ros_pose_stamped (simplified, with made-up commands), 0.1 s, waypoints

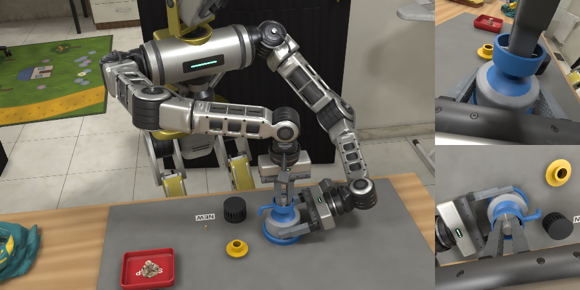R 488 56 119, 1 0 -100, -25 -97 0, 14. L 483 50 48, -26 -92 -29, -96 27 0, 84. Base. Camera 1223 -329 866, -78 25 -58, 34 94 -6
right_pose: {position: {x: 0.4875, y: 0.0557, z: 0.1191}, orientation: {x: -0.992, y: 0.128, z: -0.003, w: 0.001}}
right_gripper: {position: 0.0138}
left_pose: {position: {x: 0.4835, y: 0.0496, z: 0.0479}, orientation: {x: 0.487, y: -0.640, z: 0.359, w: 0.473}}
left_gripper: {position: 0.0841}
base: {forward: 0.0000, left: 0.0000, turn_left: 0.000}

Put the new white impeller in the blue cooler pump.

right_pose: {position: {x: 0.4876, y: 0.0557, z: 0.1201}, orientation: {x: -0.992, y: 0.130, z: 0.001, w: 0.000}}
right_gripper: {position: 0.0188}
left_pose: {position: {x: 0.4833, y: 0.0497, z: 0.0459}, orientation: {x: 0.483, y: -0.642, z: 0.360, w: 0.474}}
left_gripper: {position: 0.0741}
base: {forward: 0.0005, left: 0.0000, turn_left: 0.000}
